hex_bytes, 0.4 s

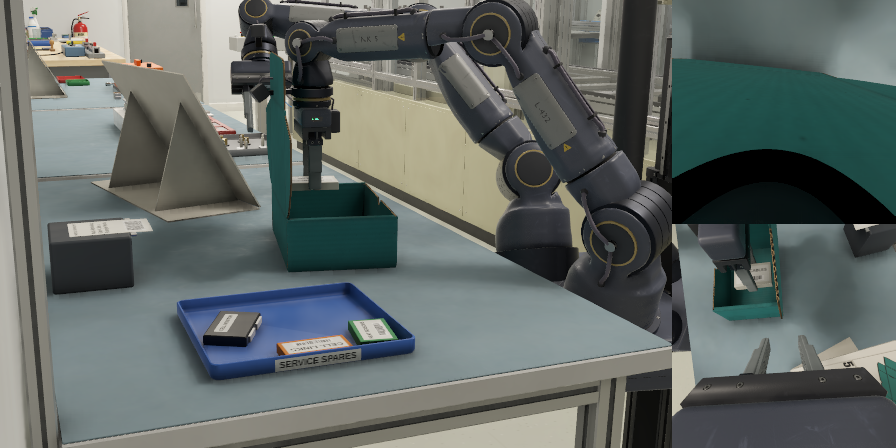R -130 224 1606, 9 83 -56, -99 0 -16, 40. L -39 292 1445, 0 100 0, -17 0 99, 53. Base. Camera 397, 0 25 97, 100 0 0

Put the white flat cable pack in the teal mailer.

800800800800800800A267E1808B6C80781981CA9A800800800
